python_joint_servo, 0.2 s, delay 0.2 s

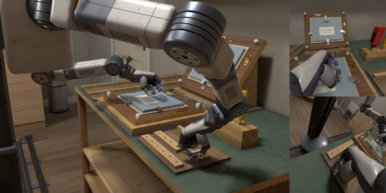R joints 78 59 -117 88 -51 57 69, 418 -303 35, 0 -1 -100, -45 89 -1, 0, tips 18 38 106, 19 52 108, 6 44 67, -10 41 60, -21 40 54. L joints 5 33 -29 113 15 -40 62, 528 114 109, 27 -58 -77, -96 -16 -22, 5, tips 17 -32 107, 18 -61 108, 7 -43 74, -10 -40 66, -22 -39 59. Torso joints 821. Base. Camera -82 -974 493, 43 85 -30, 89 -45 0
right.servo_j([1.354, 1.022, -2.050, 1.527, -0.898, 0.997, 1.203])
right.gripper.move(0.000)
right.move_thumb(0.018, 0.038, 0.106)
right.move_index(0.019, 0.052, 0.108)
right.move_middle(0.006, 0.044, 0.067)
right.move_ring(-0.010, 0.041, 0.060)
right.move_little(-0.021, 0.040, 0.054)
left.servo_j([0.085, 0.576, -0.502, 1.979, 0.267, -0.698, 1.074])
left.gripper.move(0.005)
left.move_thumb(0.017, -0.032, 0.107)
left.move_index(0.018, -0.061, 0.108)
left.move_middle(0.007, -0.043, 0.074)
left.move_ring(-0.010, -0.040, 0.066)
left.move_little(-0.022, -0.039, 0.059)
torso.move(0.821)
base.move(0.000, 0.000, 0.000)

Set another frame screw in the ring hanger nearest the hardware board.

right.servo_j([1.475, 0.965, -2.064, 1.594, -0.843, 1.006, 1.516])
right.move_thumb(0.018, 0.041, 0.105)
right.move_index(0.019, 0.050, 0.107)
right.move_ring(-0.010, 0.042, 0.059)
left.servo_j([0.100, 0.574, -0.509, 1.986, 0.262, -0.736, 1.069])
left.move_thumb(0.017, -0.033, 0.107)
left.move_middle(0.007, -0.044, 0.073)
left.move_ring(-0.010, -0.040, 0.065)
left.move_little(-0.021, -0.039, 0.059)
torso.move(0.819)
